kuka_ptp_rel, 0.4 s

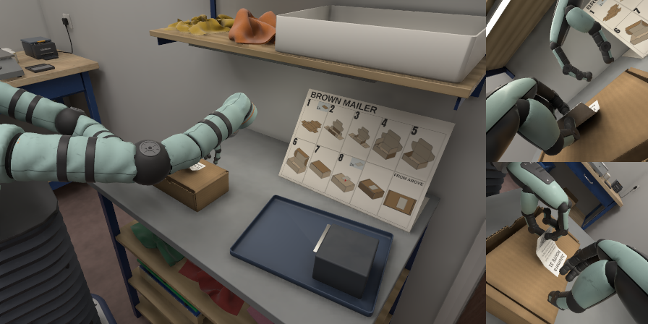R joints 71 43 -42 53 139 -109 -41, 590 -213 918, -5 1 -100, -11 99 2, 26, tips 13 20 104, 17 59 105, 3 58 105. L joints 74 -10 -69 64 31 -124 140, 529 -155 896, 52 11 -84, -80 -26 -53, 0, tips 14 -33 91, 16 -42 92, 5 -37 53. Torso joints 226. Base. Camera 138 -919 1415, 54 66 -52, 77 -63 -1

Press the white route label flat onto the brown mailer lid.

R: PTP_REL {A1 0.12, A2 -1.52, A3 -0.61, A4 0.77, A5 -0.68, A6 0.83, A7 1.25}
R: GRIP(26.7)
L: PTP_REL {A1 -0.13, A2 0.22, A3 -0.06, A4 0.18, A5 -0.08, A6 0.12, A7 -0.02}
